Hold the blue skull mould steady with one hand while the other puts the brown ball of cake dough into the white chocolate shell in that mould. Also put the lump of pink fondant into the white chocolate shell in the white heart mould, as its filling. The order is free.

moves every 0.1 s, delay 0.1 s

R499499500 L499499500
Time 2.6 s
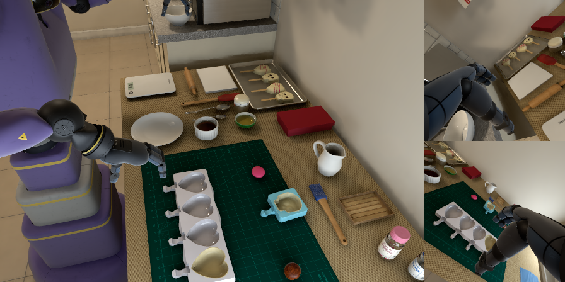C543 R460626356499600500597500524083t517489604i526592607m507592607e373571315 L461620576500600500403500477083t517511604i526408607m507408607e371601555

R508498504500500499500 L503499494498500498500
R522496509501500498500 L510499484494500495500
R532495512501500497500 L515500478492500494500
R531496510500500497500 L515500478493500494500
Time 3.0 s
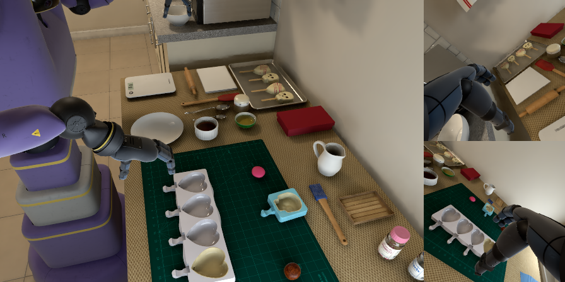C543 R467625359501600501597499524083t517489604i526592607m507592607e379569315 L465620572504600494403503477083t517511604i526408607m507408607e372602554

R528496508500501497500e523511509 L513500479493500494500
R525496509501501497500e517529515 L511499480493500494500
R531496512501500497500e520541524 L515500476492499493500
R541495516501500496500e529540531 L520501470490499492500
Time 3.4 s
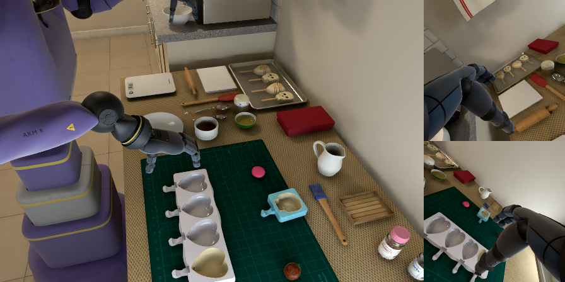C543 R482624364505600502597494523083t517489604i526592607m507592607e392577321 L472620560515597482404510476083t517511604i526408607m507408607e375604547

R548494518501500496500 L522501468489500491500
R550494519501500496500 L520501470490500492500
R550493519501500495500 L512500480493500494500
R549493519501500495500 L504499491
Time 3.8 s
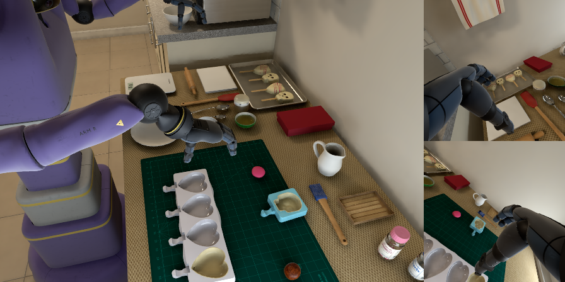C543 R504622373511599503596489524083t517489604i526592607m507592607e408587336 L482621548525592469405517474083t517511604i526408607m507408607e379606539

R546494517501500495500
R542494516500501495500
R528495511500501496500
R511497504
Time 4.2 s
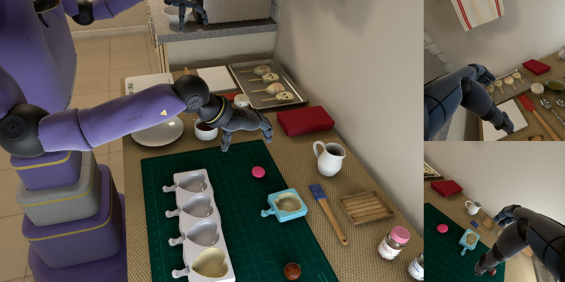C543 R522621380516599504596484524083t517489604i526592607m507592607e422587350 L482621547526591469405518474083t517511604i526408607m507408607e379606539

hold
hold
hold
hold
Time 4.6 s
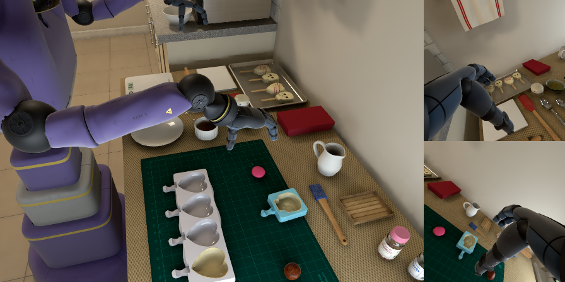C543 R523621380517598504596483524083t517489604i526592607m507592607e422587350 L482621547526591469405518474083t517511604i526408607m507408607e379606539

L499498501
R498497500 L498497501
hold
hold
L499499500499500500500
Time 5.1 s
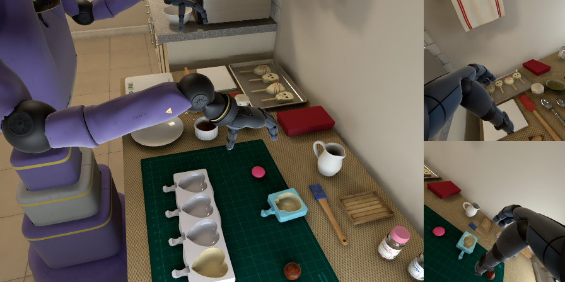C543 R523620380517598504596483523083t517489604i526592607m507592607e422587350 L481620548526591469405518474083t517511604i526408607m507408607e379606539

hold
hold
Le497497512
L499498500e494493523
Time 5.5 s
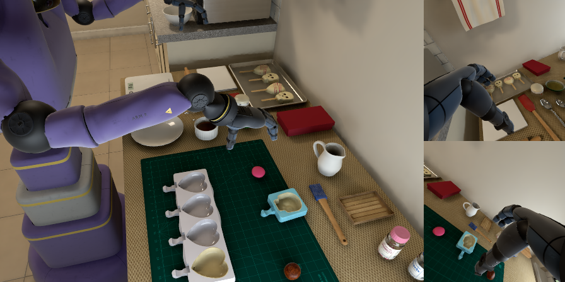C543 R523620380517598504596483523083t517489604i526592607m507592607e422587350 L482620548526591468405517473083t517511604i526408607m507408607e379606539

Le493490527
Le494488526
L498498501e495487525
Le497485523
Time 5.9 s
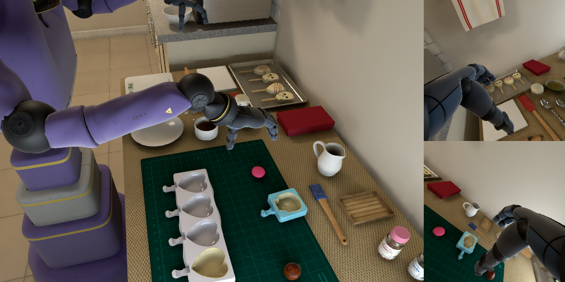C543 R523620380517598504596483523083t517489604i526592607m507592607e422587350 L482621548525591468405517473083t517511604i526408607m507408607e375601552

L499498500e498484522
Le499483521
L499498500e500482520
L499497500500500499500e501481518
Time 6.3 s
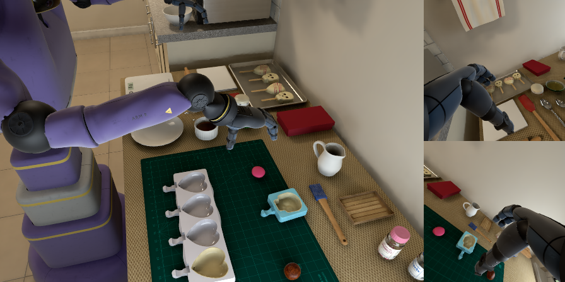C543 R523620380517598504596483523083t517489604i526592607m507592607e422587350 L481621548525591468405517473083t517511604i526408607m507408607e374594562

L499498500e501481516
Le502480515
Le503480513
L499498500e504480512
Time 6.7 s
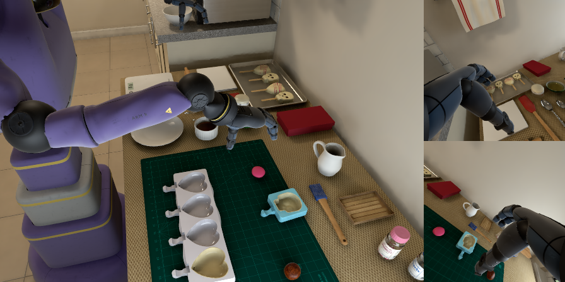C543 R523620380517598504596483523083t517489604i526592607m507592607e422587350 L482620548526591468405518473083t517511604i526408607m507408607e373587567

Le505480511
Le505481509
Le505481507
Le506481506
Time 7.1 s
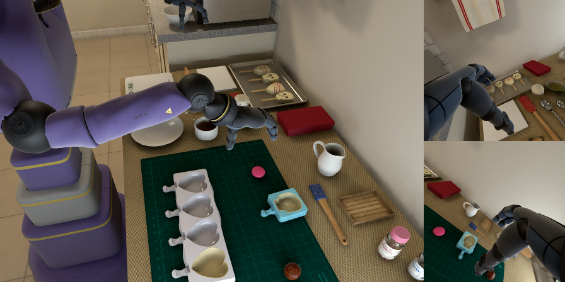C543 R523620380517598504596483523083t517489604i526592607m507592607e422587350 L482620548526591468405517473083t517511604i526408607m507408607e375577573

L499498499e508481505
Le506480505
Le507481504
Le507482502
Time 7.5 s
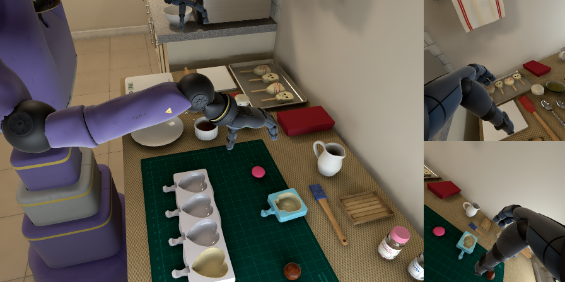C543 R523620380517598504596483523083t517489604i526592607m507592607e422587350 L482620548526591468405517473083t517511604i526408607m507408607e377568576

Le508482501
hold
Le503492500
hold
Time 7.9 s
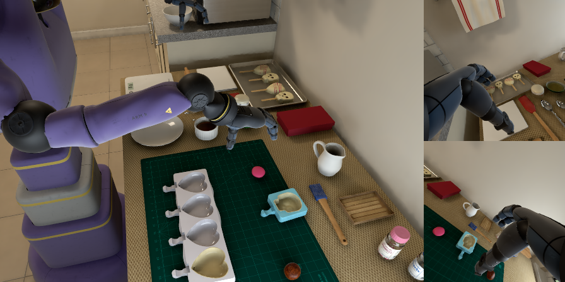C543 R523620380517598504596483523083t517489604i526592607m507592607e422587350 L482621548526591468405517473083t517511604i526408607m507408607e379563576

hold
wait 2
L499498499
Re502502501 Le501502500
hold
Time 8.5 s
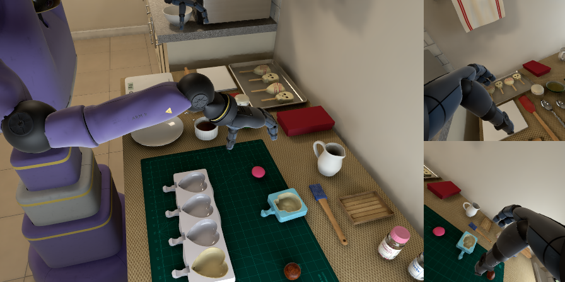C543 R523620380517598504596483523083t517489604i526592607m507592607e422587350 L482620548526591468405517473083t517511604i526408607m507408607e379562576

Re503505500 Le500504501
Re503506499 L499497500e500505502
R498498500e503508499 Le500506502
Re503508499 Le500506502
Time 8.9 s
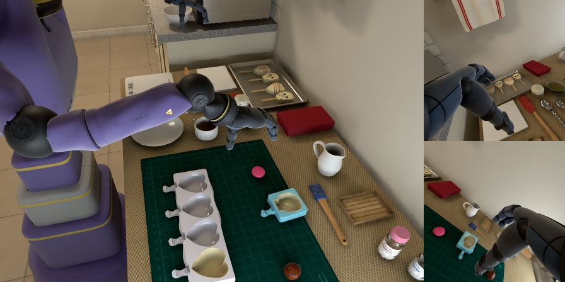C543 R523620380517598504596483523083t517489604i526592607m507592607e422590349 L482620548526591468405517473083t517511604i526408607m507408607e379565578

Re504509499 Le500507503
Re504510499 Le500507503
Re505510499 L498498500e500508503
Re505511498 Le500509503
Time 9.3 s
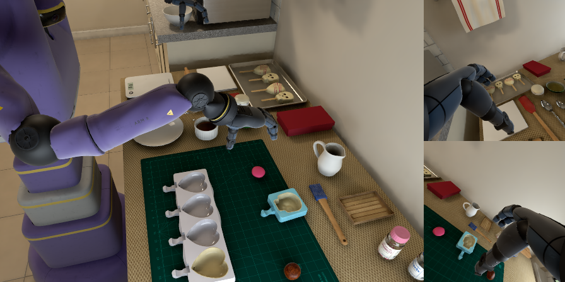C543 R523620380517598504596482523083t517489604i526592607m507592607e424595348 L482620548526591468405517473083t517511604i526408607m507408607e378568579

Re505512498 Le501511503
Re506513499 Le501511503
R499497500e506513499 Le501511503
Re507513499 Le501512503
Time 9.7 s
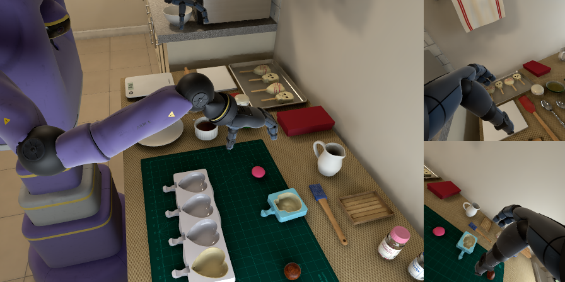C543 R523620380517598504596483523083t517489604i526592607m507592607e425600347 L481620548526591468405517473083t517511604i526408607m507408607e378573581

Re507513499 Le501512503
R498498500e507514499 Le501512503
Re507514499 L499498500e502513503
Re508514500 L499498499e502514503
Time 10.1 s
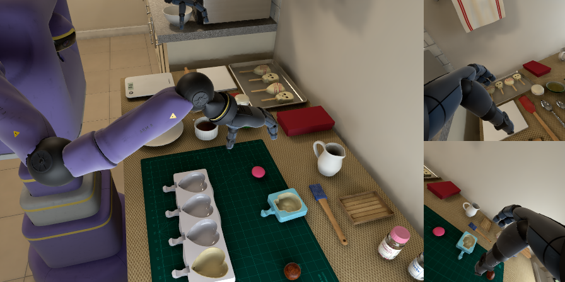C543 R523620380517598504596482523083t517489604i526592607m507592607e427605346 L481620548526591468405517473083t517511604i526408607m507408607e377577582

Re508514500 Le502513503
Re508514500 Le502514503
Re509513500 Le502514503
Re509513501 Le502514503
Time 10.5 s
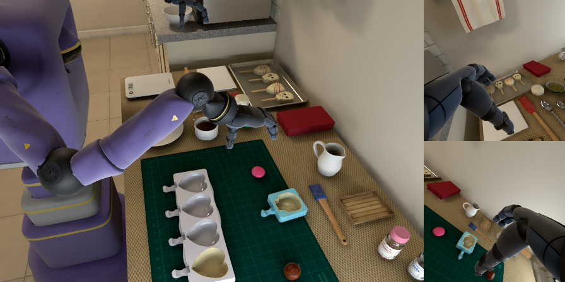C543 R523620379517598504596483523083t517489604i526592607m507592607e431612345 L481620548526591468405517473083t517511604i526408607m507408607e378584584

Re509513501 Le503514503
Re509513501 Le503514503
R498499500e510513501 Le503514503
Re510513502 Le504515502
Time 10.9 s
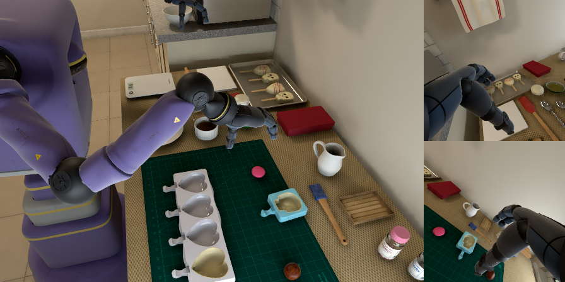C543 R523620379517598504596483523083t517489604i526592607m507592607e433617344 L482620548526591468405517473083t517511604i526408607m507408607e378588586

R499499501e510513502 Le504515502
Re511512502 Le504514502
Re511513502 L498499500e504515502
Re511513503 Le505515502
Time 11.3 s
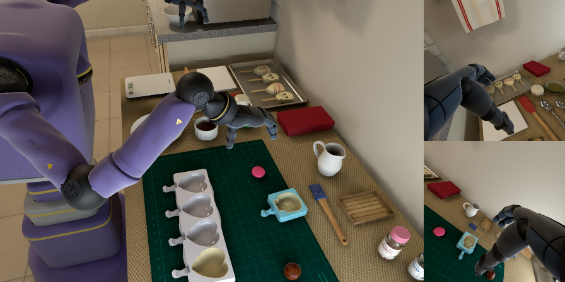C543 R523620380517598504596483523083t517489604i526592607m507592607e438624345 L481620548526591469405517473083t517511604i526408607m507408607e379596587

Re511513503 Le505515502
Re510511502 Le506513501
Re509509502 Le505512501
R498499499e507508503 L499499500e505510501
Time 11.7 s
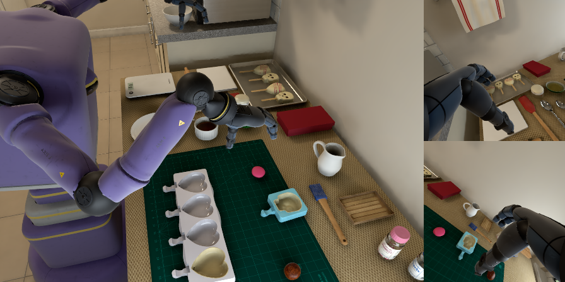C543 R523620380517598504596483523083t517489604i526592607m507592607e441627345 L481620548526591469405517473083t517511604i526408607m507408607e381601588

R498500500e506507503 Le504508500
Re506506503 Le504507500
Re506505502 Le504507500
hold
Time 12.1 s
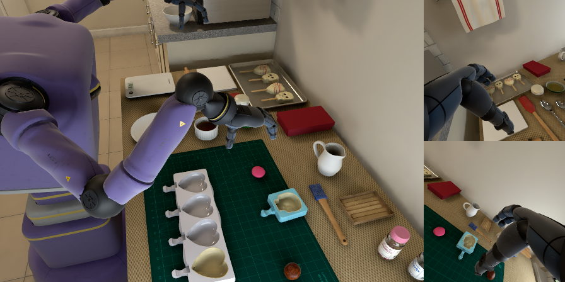C543 R523620380517598504596482523083t517489604i526592607m507592607e444631345 L481620548526591469405517473083t517511604i526408607m507408607e382605589

Re504503502 L499500500e503504500
R499499500501500500500 Le502503500
hold
hold
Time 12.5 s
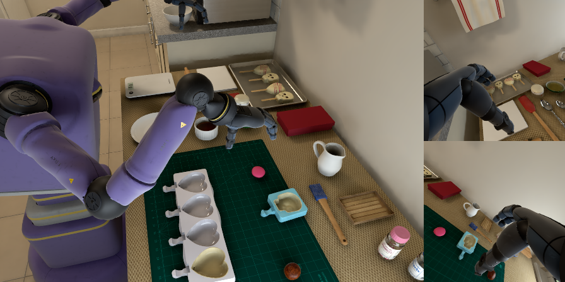C543 R523620380517598504596483523083t517489604i526592607m507592607e445632346 L481620548526591469405517473083t517511604i526408607m507408607e382606589

hold
hold
hold
R499503500e503505502 L500503500e505510500
R500510500e504512503 L500509500e508523500
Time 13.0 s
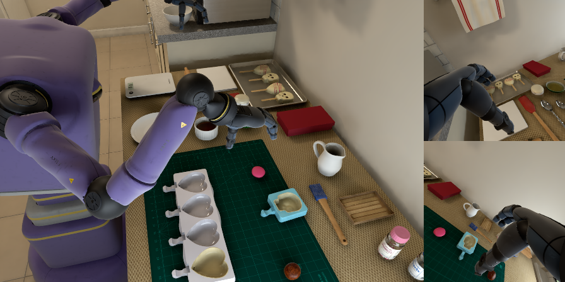C543 R523620380517598504596482523083t517489604i526592607m507592607e445632346 L481620548526591469405517473083t517511604i526408607m507408607e382606589

R501517500e505519502 L501518500e510534501
R500522500499500501500e505524501 L500523500e510538501
R499526500e505527500 L500526500e510539502
R499523500500500500500e505526499 L499523500499500500500e509536502
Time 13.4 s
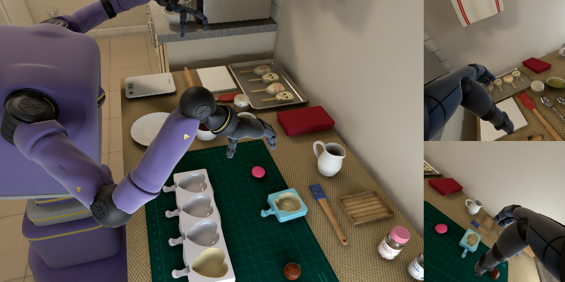C543 R523629380516599504596484523083t517489604i526592607m507592607e446639346 L482629548525591469405517473083t517511604i526408607m507408607e385618589

R499522500e505526499 L499522500e509534502
R499520500e506524500 L499520500e509532502
R499520500e506524499 L499520500e509531501
R498518500e506523499 L499519500e509530501
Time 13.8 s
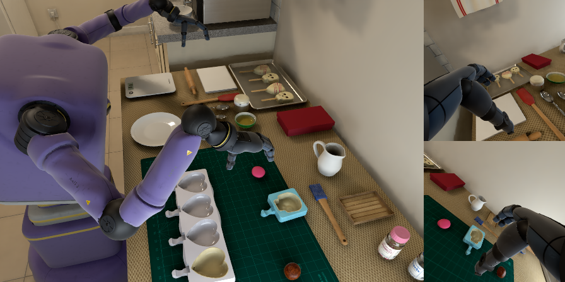C543 R524640380516599504596484523083t517489604i526592607m507592607e448651345 L482639548525591468405517473083t517511604i526408607m507408607e388633591

R498518500e506523499 L498519500e509530501
R498519500e506523499 L498519500e509531501
R498519500e505523498 L498519500e510531501
R498516500e506521498 L498516499e511531500
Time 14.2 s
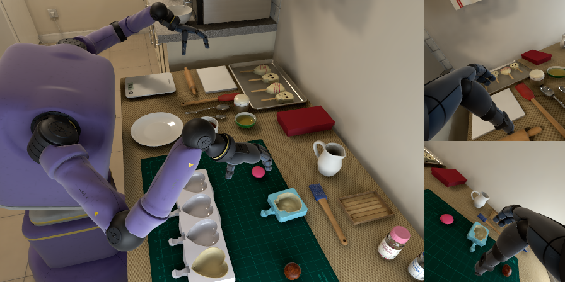C543 R523650380516599504596483523083t517489604i526592607m507592607e450663343 L482650548525591468405517473083t517511604i526408607m507408607e392650592

R497510500500500499500e508518499 L497510499e513529500
R497502500 L497503499e511520498
Le506509498
L497497500501500499500
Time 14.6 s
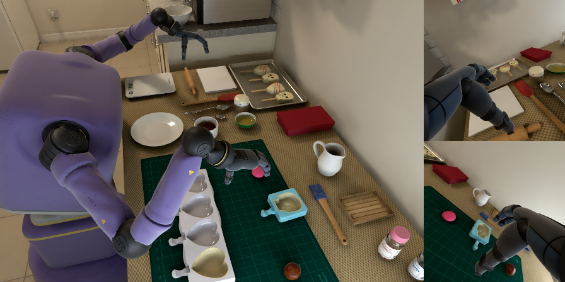C543 R523652380517598504596483523083t517489604i526592607m507592607e452668342 L482652548525591468405517473083t517511604i526408607m507408607e395658592

hold
R500501500
hold
Lt500502499i500498499m500498499
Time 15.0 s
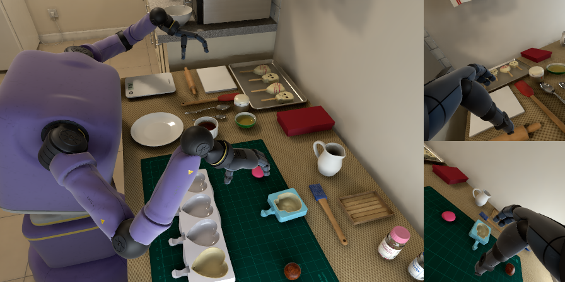C543 R523652380517598504596483523083t517489604i526592607m507592607e452667342 L481652548526591469405518473083t517511604i526408607m507408607e395658592

Lt500509496i500491495m500491495
Lt500515491i500485490m500488492
Lt499516488i500486490m500482487
Lt499512490i500486490m500487491
Lm500491493
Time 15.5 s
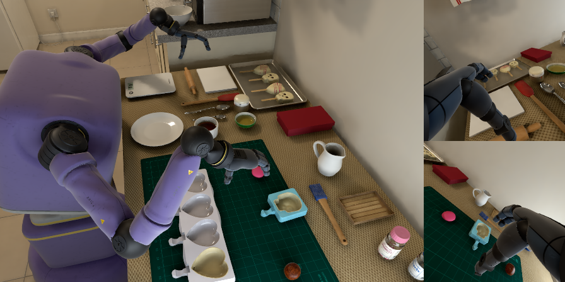C543 R523652380517598504596483523083t517489604i526592607m507592607e452667342 L481652548526591469405518473083t517524597i526396599m507396599e395658592

Lt501503497m500496497
hold
hold
Rt500498499i500502499m500502499
Rt500492496i500509495m500509495
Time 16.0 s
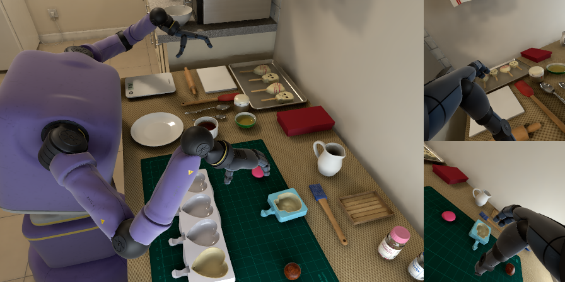C543 R523652380517598504596483523083t517489604i526592607m507592607e452667342 L481652548526591469405518473083t517531591i526387592m507387592e395658592

Rt499486491i500516490m500516490
Rt499484489i500518488m500516489
Rt500487490i500513490m500512491
Rt501492493m500507494
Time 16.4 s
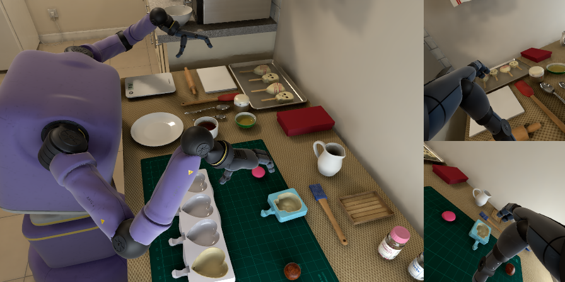C543 R523652380517598504596483523083t516474595i526608596m507608596e452667342 L481652548526591469405518473083t517531591i526387592m507387592e395658592

hold
hold
hold
Re497495495
Re492487488
